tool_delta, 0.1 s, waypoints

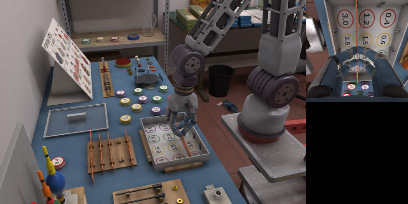R 89 531 653, -3 100 -1, -97 -3 -24, 0, tips 18 -4 145, 18 6 146, -18 6 145, -18 -5 145. Camera 583, 0 54 84, 100 0 0

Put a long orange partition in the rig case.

R500499519500501500500t501529480i499458466m499458465r499539468
